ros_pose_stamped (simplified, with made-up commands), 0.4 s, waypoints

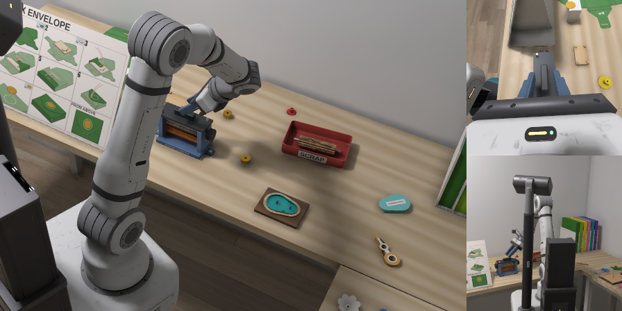R 445 221 139, -25 66 -71, 92 38 3, 35. Base. Camera -347 -748 1205, 50 50 -70, 74 -67 6
pose: {position: {x: 0.4447, y: 0.2214, z: 0.1395}, orientation: {x: -0.509, y: -0.773, z: -0.223, w: 0.306}}
gripper: {position: 0.0350}
base: {forward: 0.0000, left: 0.0000, turn_left: 0.000}

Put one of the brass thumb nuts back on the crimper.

pose: {position: {x: 0.4769, y: 0.1524, z: 0.1595}, orientation: {x: -0.244, y: -0.933, z: -0.213, w: 0.154}}
base: {forward: 0.0008, left: 0.0000, turn_left: 0.001}
